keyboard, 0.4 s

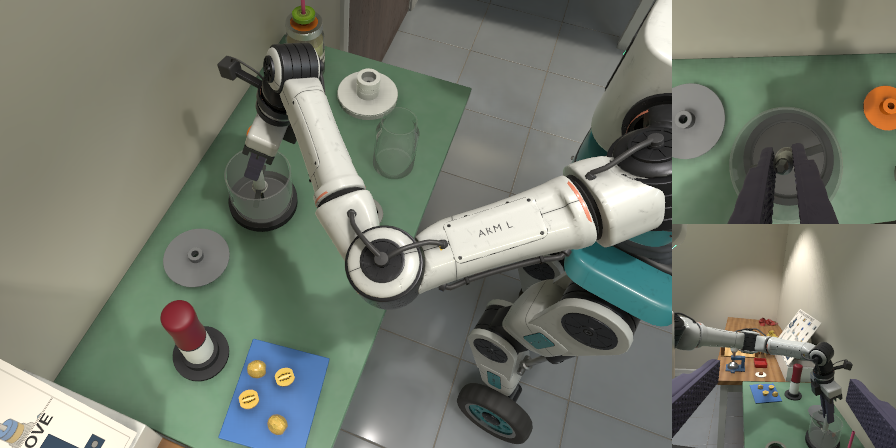R 291 424 838, -57 13 -81, -82 1 58, 128. L -137 785 585, -31 95 7, 25 1 97, 18. Base. Camera 897, 0 86 51, 100 0 0

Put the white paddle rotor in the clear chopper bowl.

L> f3 x18
